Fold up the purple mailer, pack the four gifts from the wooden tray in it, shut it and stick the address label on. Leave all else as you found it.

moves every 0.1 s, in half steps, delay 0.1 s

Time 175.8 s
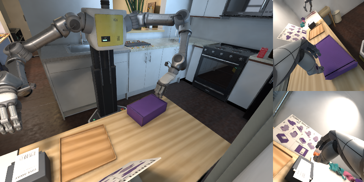C532 R390595329535579449544438435030t515528635i525573635m506574635r488575631e319562446 L544611421500600500576500565041t514478634i525421636m507421635r489420631e579508502

R452562562489504492500
R477536542
hold
hold
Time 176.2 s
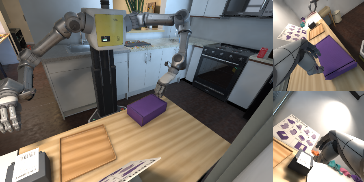C532 R382603337537574444540433438030t515528635i525573635m506574635r488575631e320575460 L544611421500600500576500565041t514478634i525421636m507421635r489420631e579508502

R503502501
hold
hold
hold
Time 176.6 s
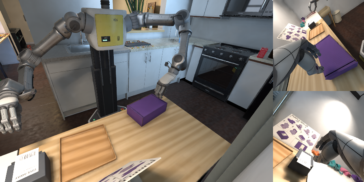C532 R382604337537574444540433438030t515528635i525573635m506574635r488575631e321575460 L544611421500600500576500565041t514478634i525421636m507421635r489420631e579508502

hold
R504496503
hold
hold
